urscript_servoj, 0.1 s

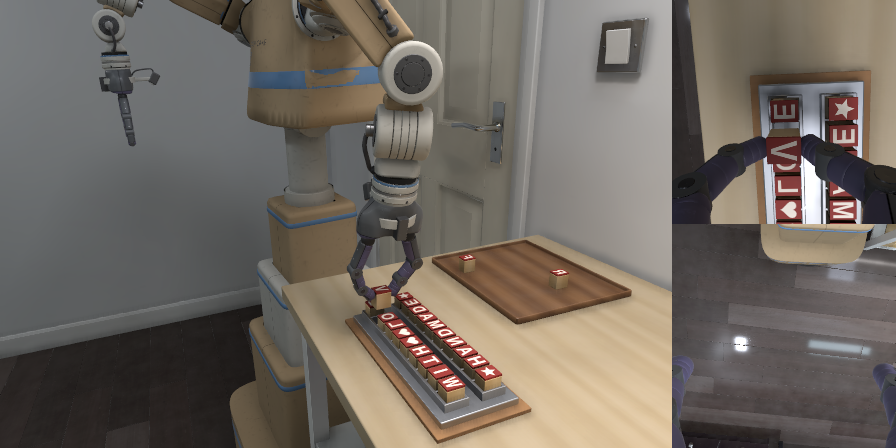R joints 122 8 -122 99 -59 27 89, 388 -129 251, 0 0 -100, 0 100 0, 126, tips 0 -74 146, 0 74 147. L joints 112 50 125 110 44 6 111, 105 541 77, 3 -19 -98, -100 8 -5, 19, tips 0 18 146, 0 -17 146. Torso joints 578. Base. Camera 411 1083 395, -38 -86 -33, -91 42 -5
servoj([2.1220, 0.1481, -2.1247, 1.7235, -1.0322, 0.4627, 1.5512]) # right
rq_move(0) # right
set_thumb([0.000, -0.074, 0.146]) # right
set_index([0.000, 0.074, 0.147]) # right
servoj([1.9491, 0.8657, 2.1791, 1.9248, 0.7664, 0.1085, 1.9429]) # left
rq_move(216) # left
set_thumb([0.000, 0.018, 0.146]) # left
set_index([0.000, -0.017, 0.146]) # left
set_torso([0.578])
set_base([0.000, 0.000, 0.0000])

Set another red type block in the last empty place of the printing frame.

servoj([1.9163, 0.8872, 2.2281, 1.8987, 0.7459, 0.0979, 1.9491]) # left
rq_move(247) # left
set_thumb([0.000, 0.010, 0.143]) # left
set_index([0.000, -0.005, 0.142]) # left
set_base([0.000, 0.000, 0.0002])
